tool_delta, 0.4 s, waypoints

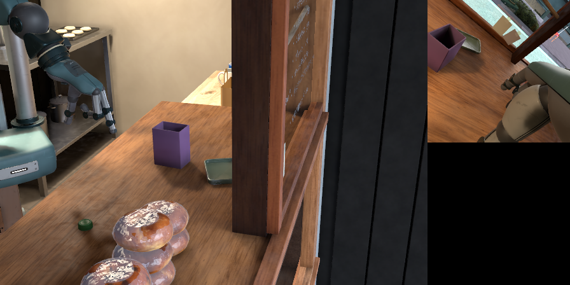R -265 411 1079, 0 100 1, 89 0 -46, 72, tips 15 -12 123, 16 105 124, 6 44 79. Camera 544, -1 39 92, 100 2 0

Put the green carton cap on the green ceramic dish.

R501511500500499498481t500513501i500487501m500500495
